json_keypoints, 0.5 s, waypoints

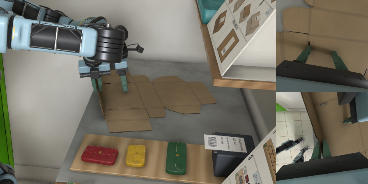R 442 36 46, 18 21 -96, 96 -27 12, 8. L 572 99 16, 17 -5 -98, -28 -96 0, 70. Base. Camera 78 -1292 694, 33 84 -43, 94 -35 4
{"right": {"points": [420.4, 11.1, 161.4, 428.0, 39.7, 44.3, 455.1, 32.1, 47.6]}, "left": {"points": [551.3, 105.4, 134.5, 559.3, 56.1, 16.5, 584.7, 142.2, 16.4]}, "base": [0.0, 0.0, 0.000]}

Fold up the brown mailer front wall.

{"right": {"points": [417.1, 5.6, 169.8, 421.9, 33.6, 52.6, 445.4, 28.4, 54.8]}, "left": {"points": [564.2, 135.9, 196.8, 568.7, 68.6, 83.4, 594.4, 174.8, 74.4]}, "base": [-0.1, 0.0, 0.000]}
